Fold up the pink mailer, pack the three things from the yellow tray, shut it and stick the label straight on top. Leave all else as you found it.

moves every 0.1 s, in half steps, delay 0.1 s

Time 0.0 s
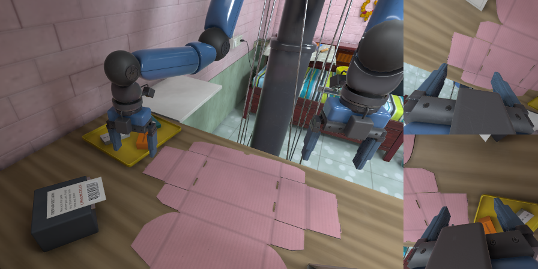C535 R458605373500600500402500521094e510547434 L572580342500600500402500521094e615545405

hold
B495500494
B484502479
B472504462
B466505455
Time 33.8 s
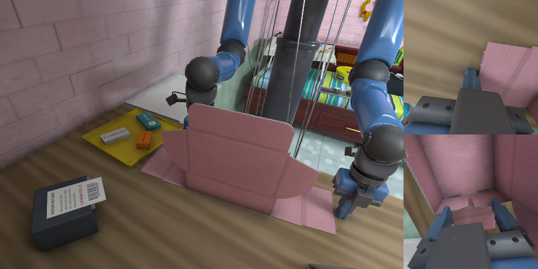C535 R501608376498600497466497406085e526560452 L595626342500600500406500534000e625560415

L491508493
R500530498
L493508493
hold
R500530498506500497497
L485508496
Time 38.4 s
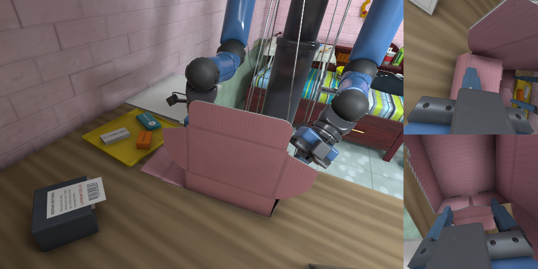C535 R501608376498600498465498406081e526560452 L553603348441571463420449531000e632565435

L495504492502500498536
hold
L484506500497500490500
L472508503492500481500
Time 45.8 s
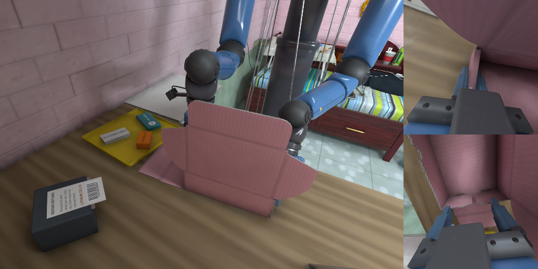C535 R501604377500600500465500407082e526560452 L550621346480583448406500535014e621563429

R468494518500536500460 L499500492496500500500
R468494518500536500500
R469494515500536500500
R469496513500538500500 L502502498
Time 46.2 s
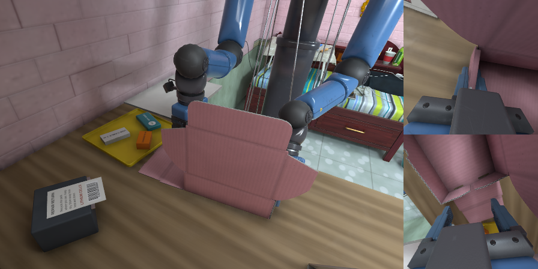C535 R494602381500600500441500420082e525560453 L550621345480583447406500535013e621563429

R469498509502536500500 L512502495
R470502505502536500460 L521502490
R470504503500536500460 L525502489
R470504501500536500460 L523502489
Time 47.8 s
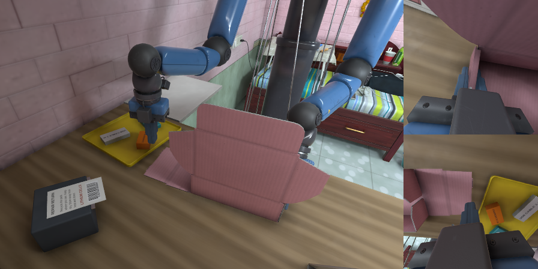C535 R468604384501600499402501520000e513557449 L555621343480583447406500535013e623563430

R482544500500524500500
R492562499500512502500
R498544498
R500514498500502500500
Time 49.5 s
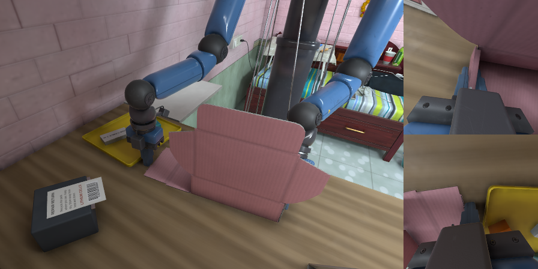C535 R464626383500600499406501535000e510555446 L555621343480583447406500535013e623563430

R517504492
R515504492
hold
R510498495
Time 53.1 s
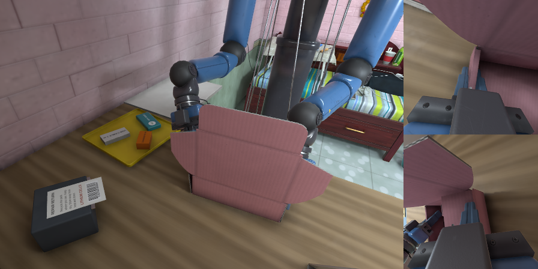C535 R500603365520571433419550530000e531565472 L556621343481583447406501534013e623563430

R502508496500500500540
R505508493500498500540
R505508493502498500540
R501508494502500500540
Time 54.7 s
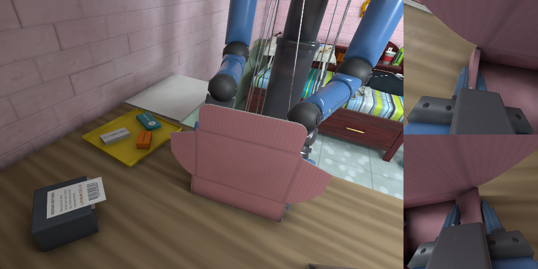C535 R506613361481583447406501534048e533565470 L556621343481583447406501535013e623563430

R502508496
hold
R500508496502500500490
R490516501502500500490
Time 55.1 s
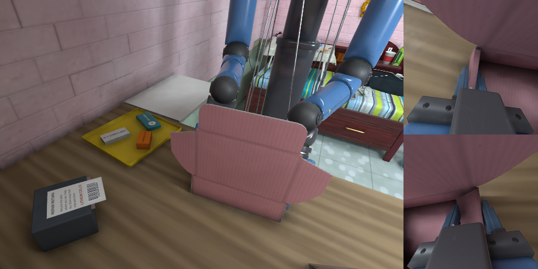C535 R506614361481582447406500534047e533565470 L556621343481583447406501535013e623563430

R480524504500500500490
R475530507505500512500
R479528506508500521500
R486520503506500517492
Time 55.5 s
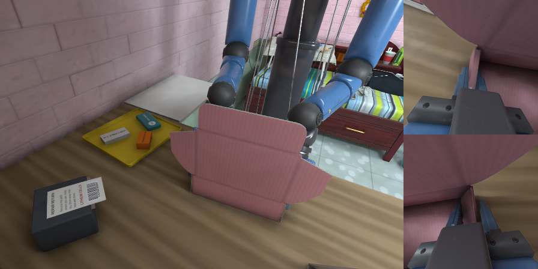C535 R503618362476582449406494533038e533565470 L556621343481583447406500535013e623563430

hold
hold
hold
hold
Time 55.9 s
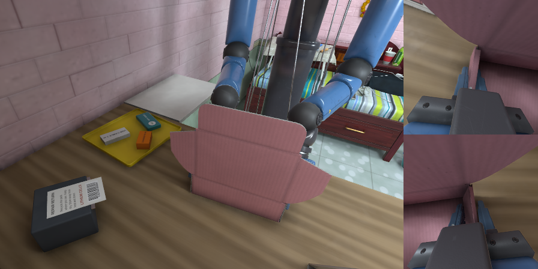C535 R502620362472582449406489533030e533565469 L556621343481583447406500535013e623563430

R498502498500500500500 L498502498500500500500
hold
hold
hold
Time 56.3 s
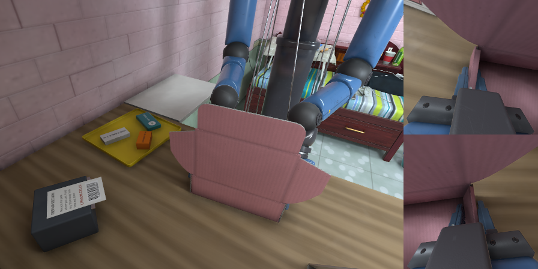C535 R502620362473582449406489533030e533565470 L555621343480583447406500535013e623563430

hold
hold
R496502500502502502500 L502508498
R494502503 L502512498
R494502501
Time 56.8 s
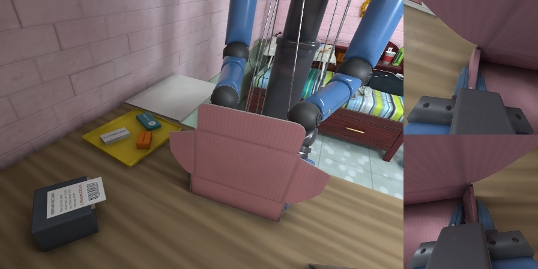C535 R502620362472582450407488534030e533565469 L555621343480583447406500535013e623563430

hold
R496502500502500502500
hold
hold
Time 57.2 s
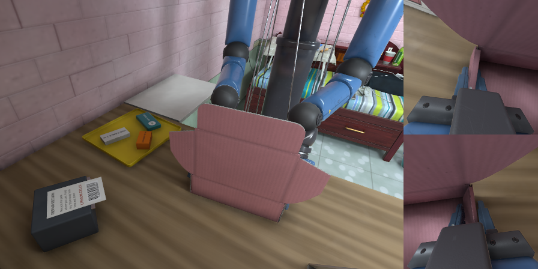C535 R501620362471582451407488534030e533565469 L555621343480583447406500535013e623563430

R496500500500500500470
hold
hold
hold
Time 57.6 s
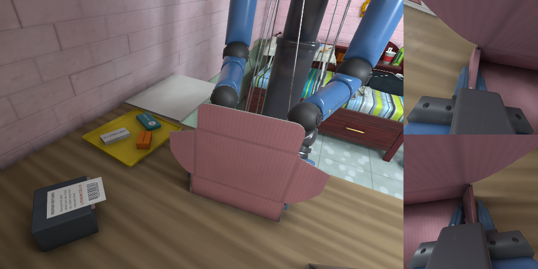C535 R501620362472582450407488534030e533565469 L555621343480583447407500536013e623563430

hold
R498502498
R500506498503502506500
hold
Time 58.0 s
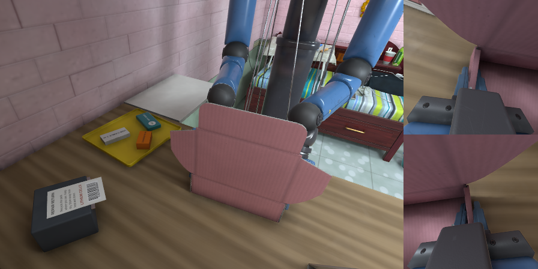C535 R501619363474582449406491533015e533565470 L555621343480583447407500536013e623563430

R500506498503502506500
R500506498502500502500
R500504498500500496500
R500504498499500492500
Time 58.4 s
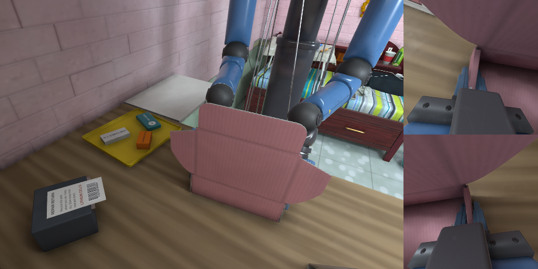C535 R501619362477583449406495534013e533565470 L555621343480583447406500535013e623563430

R498504500497500492500
hold
hold
hold
R498506498500498498510
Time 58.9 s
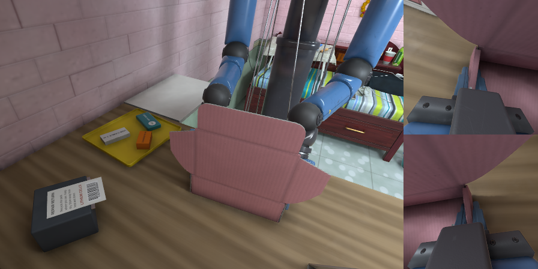C535 R501620362480583448406499535012e533565470 L555621343480583447406500535013e623563430

R498512500
R498522500
R498532502
R496544504
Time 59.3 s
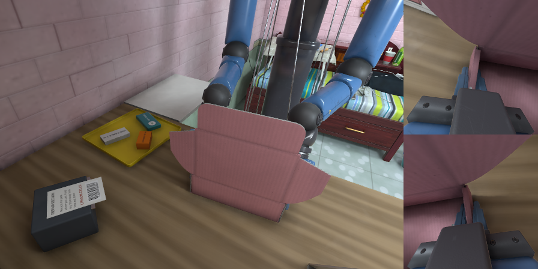C535 R501621362480583448406500535021e533564470 L555621343480583447406500535013e623563429

R496544504500500500490
R496544504
hold
hold
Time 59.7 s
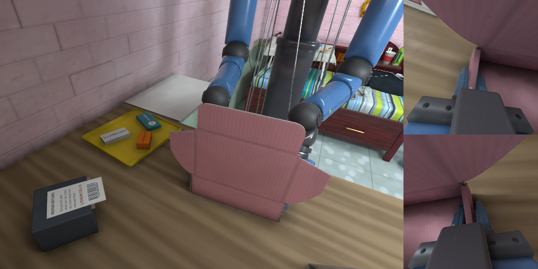C535 R501622363481584449406500535023e532564469 L555621343480583448406500535013e623563429

hold
hold
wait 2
R492524501
R492510499
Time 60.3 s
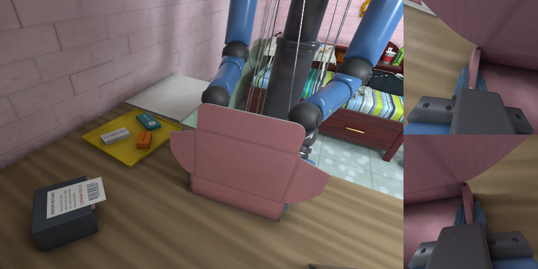C535 R502622363482584449406501534016e532564468 L555621343480583448406500535013e623563429

R492508499
hold
hold
R496508496494500503520 L500512496500500500521
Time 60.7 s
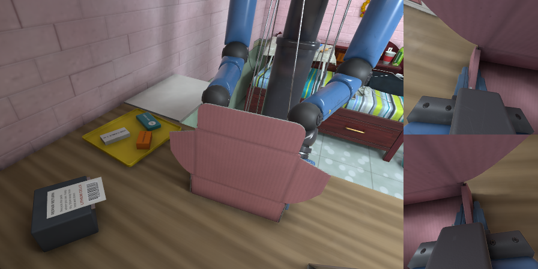C535 R502622363481585450406500535014e533565469 L555621343480583447406500535013e623563430

R496506496 L497510494
hold
R496506498494500503500
R496508498 L497510494
hold
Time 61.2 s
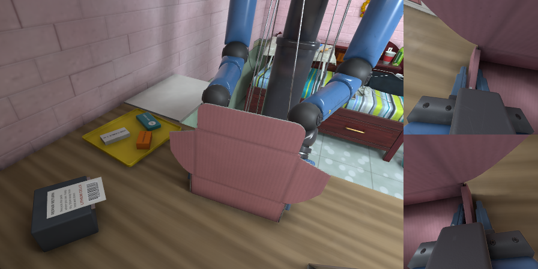C535 R501621363481584449406500535031e533565469 L555621343480583448407500536027e623563429

hold
hold
hold
R498502498503500514466
R500494498507500523500
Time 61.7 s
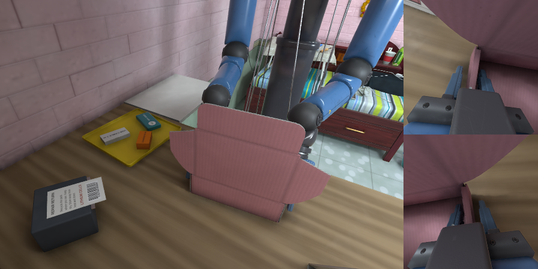C535 R501621363479584449406498535035e533565469 L555621343480583448407500536034e623563429

R500494496504500518500
R500498496499500506500
R500500498497500494500
R502500498495500488500
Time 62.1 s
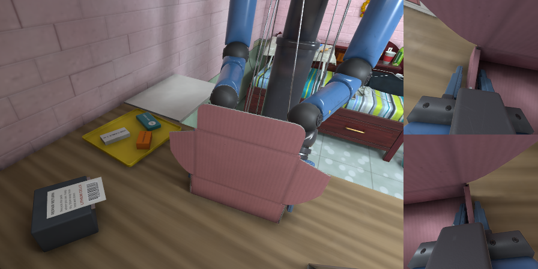C535 R501620363472582451407489535016e533565469 L555621343480583448407500536034e622563429

R498504498495502488500 L498510498498498500500
R496504498497502490500
R496502498500500496500
hold
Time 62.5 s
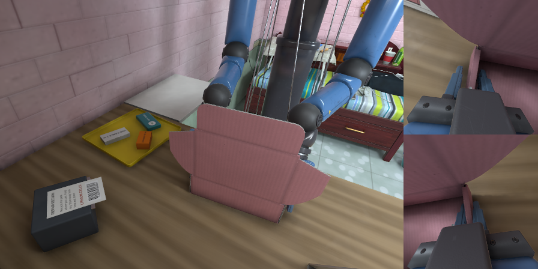C535 R501620362480583448407500536012e533565470 L555621342480583448406500535034e622563429

hold
R498506500500500500510
R498514500
R498524502
R498534502
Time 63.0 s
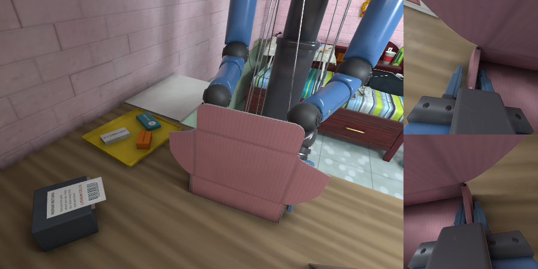C535 R501621363480583448407500536022e533565470 L555621342481583448406500535034e622563429

R498540504
R499548506500498500490
R499548506
hold
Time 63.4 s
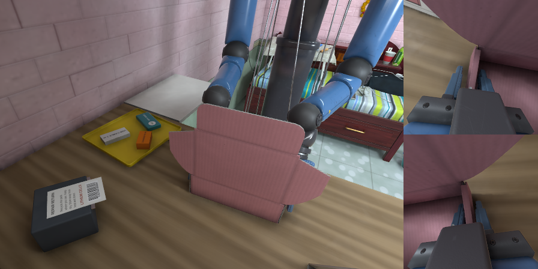C535 R501622363481584449406500535022e533564469 L555621342480583448406500535034e622563428

hold
L500510498
R494544505494502505500
hold
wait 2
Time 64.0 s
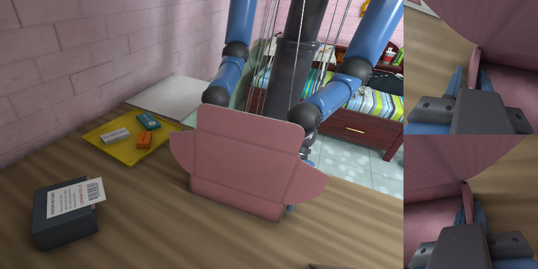C535 R502622363482585450406501535016e532564468 L555621342481583448406500535034e622563428

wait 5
R494526503
R492510499
R492508499
R494508499
hold
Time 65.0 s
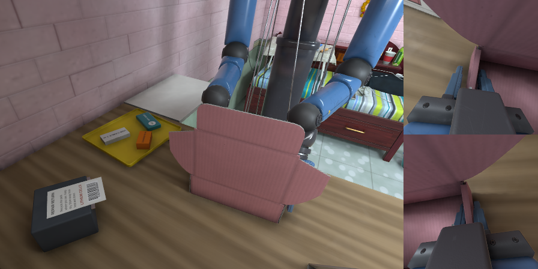C535 R501622363481585450407500535015e533565469 L555621342481583448406500535034e622563429

R496510498
R496508498494500503495
R494502497
R491496495
hold
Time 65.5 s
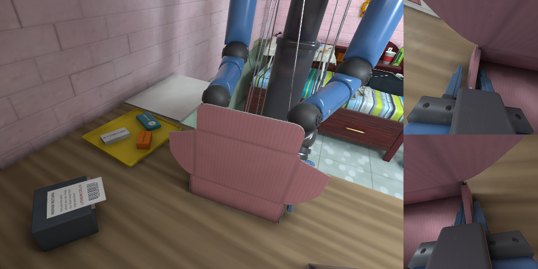C535 R501621363481584450407500536014e533565469 L555621342481583448406500535034e622563429

hold
R496506498
R498514498
R498522500
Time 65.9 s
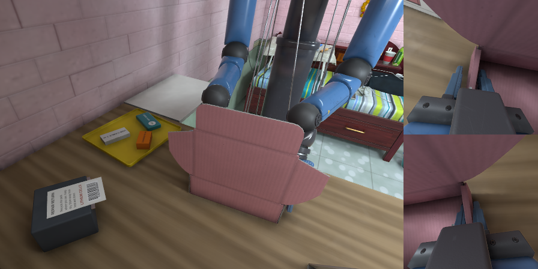C535 R501621363480584449407500536013e533565469 L555621342481583448406500535034e622563429

R498530500
R498538502
R498546504
R498546504498500500500
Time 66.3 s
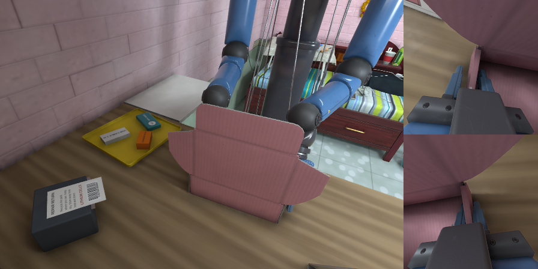C535 R501621363480584449407500536014e532564469 L555621342481583448406500535034e622563428

hold
hold
hold
hold
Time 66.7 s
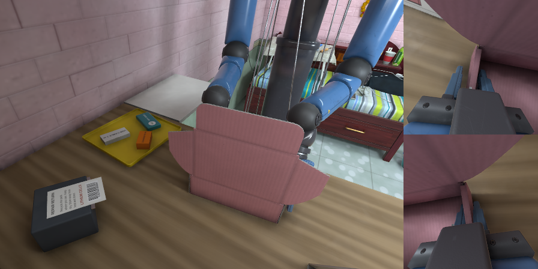C535 R501622362480583449407500536014e532564469 L555621343481583448406500535034e622563428

hold
R498526502
R498512498
R498508498
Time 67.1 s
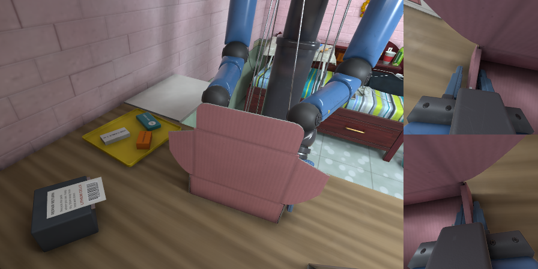C535 R501622363480584449407500536014e532565469 L555621343481583448406500535034e622563428

hold
hold
R496506496496500502521
hold
hold
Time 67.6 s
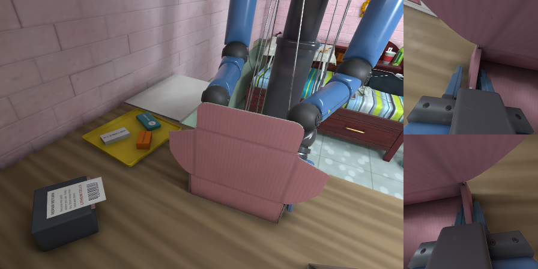C535 R501622363481584449407500536013e533565469 L555621343481583448406500535034e622563429

hold
R496508496
hold
hold
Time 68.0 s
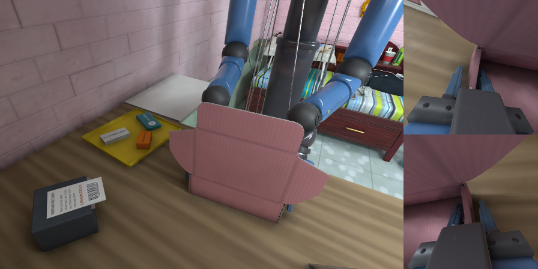C535 R500621362480583448407500536034e533565469 L555621343481583448406500535034e622563429

hold
hold
R501474506504500498540 L505478506500502500506
R506440515508500497540 L508444515
R508414521510500495540 L506416519
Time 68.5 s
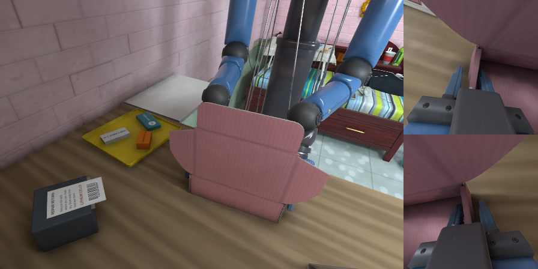C535 R500619363480584450407500537034e533565470 L555620343481584449406501535034e623563429

R507410531510500495540 L511410523500500502500
R489428547510502495540 L520428516509498505500
R465454566512504495540 L527454507517494508500
R448476576510506495531 L530478499525490509500
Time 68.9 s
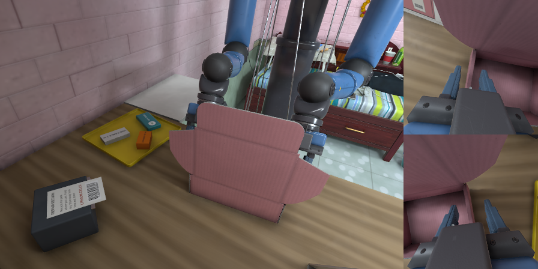C535 R500602371482588456407500537063e533565471 L558602347479584450406498535040e626564432

R442490579510506495500 L531492493529488511500
R438496581510506497500 L533496490528488513500
R438494583508506497500 L535496492528488513500
R441494585508506495500 L536494494529488511500
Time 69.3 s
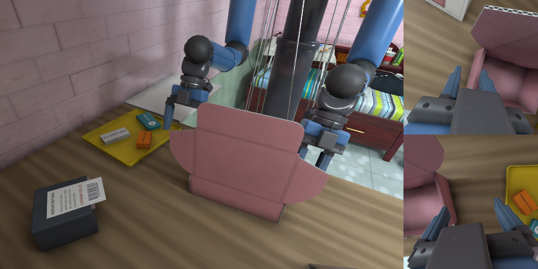C535 R488598388484592463409500541094e534565477 L565599346475591466405483525040e626564429

R441494585510506495500 L534494494529488511500
R440494583510506497500 L533494492528488513500
R440496581508506497500 L533496492528488513500
R440496581508506497500 L531494493527490511500
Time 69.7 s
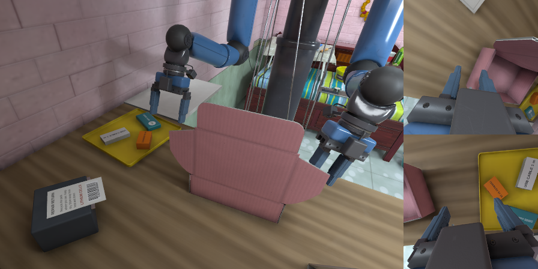C535 R474597406485594469411501545094e535565480 L573597345468593484405469511040e627563424

R438494583510506497500 L529494493527490509500
R438494583510506497500 L518496496517494506500
R440494583510506497500 L506498499
R444494578508506497500
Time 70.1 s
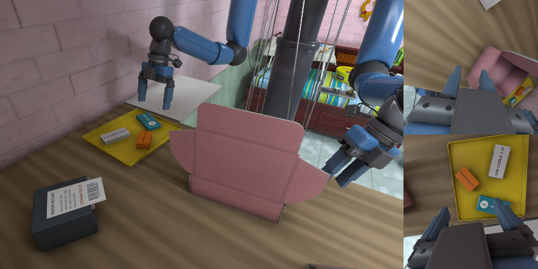C535 R461595424487596476413500549094e533565479 L579596344461592498408461499040e628561418

R451494568508506497500
R470496539
hold
hold
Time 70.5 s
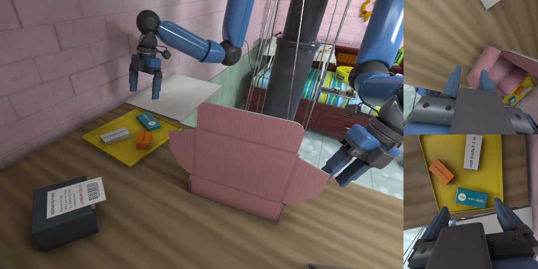C535 R451594438488597480415500552094e528565477 L579596344461592498408461499040e628561418

R500500500
hold
hold
L500500502
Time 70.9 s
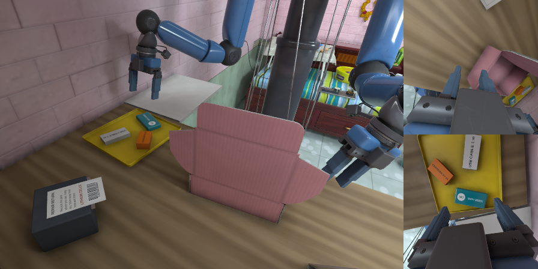C535 R451594438488597481415500552094e528565477 L579596344461592498408461499040e628561418

R500500502 L502498504
L504498504
hold
hold
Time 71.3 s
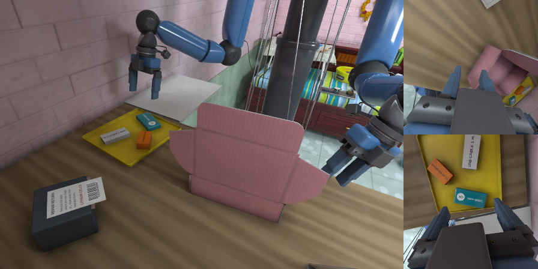C535 R451595438488597481415500552094e528565477 L579596344461592498408461499040e628561418

hold
R480512478504508496471
R459526454509516491500
R447534441511520491500
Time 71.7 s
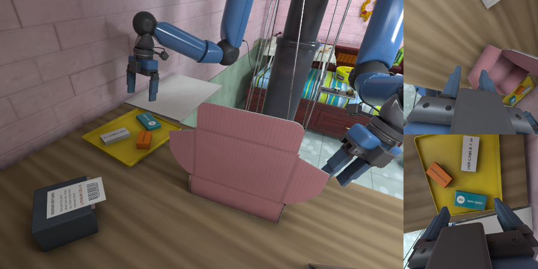C535 R448596435489598483417500556094e525565476 L580596345461592498408461499040e628561418

R443536438511522491500
R443536438511522491500
R447534439511522491500
R450530443511520491500
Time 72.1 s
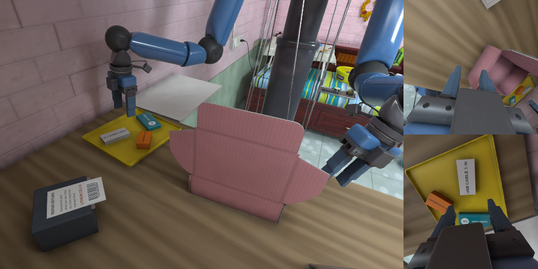C535 R436605421495600494427501569065e509560465 L579596344462592498408461499040e628561418

R456526450509516493500
R475516471506510495500
R493504491
hold
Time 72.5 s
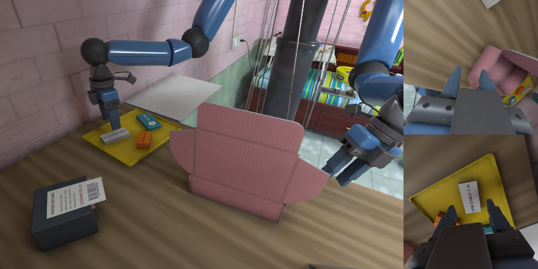C535 R428610412501600501435500576065e496552455 L579596344462592498408462499040e628561418

hold
hold
hold
R500530502500500500489
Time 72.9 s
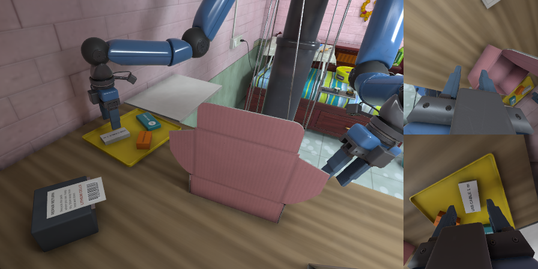C535 R428609412500600500435500576065e496552455 L579596344461592498408461499040e628561418

R502560504
R502566504
R500556502
R500532500
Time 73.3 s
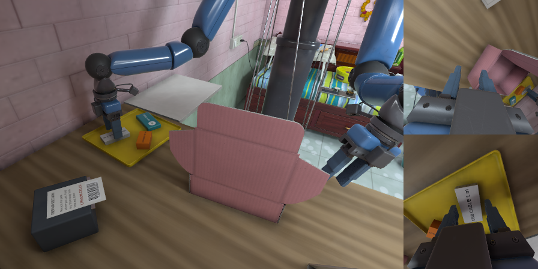C535 R429621413501600501435500576054e496552455 L579596344461592498408461499040e628561418

hold
hold
R502500500
hold
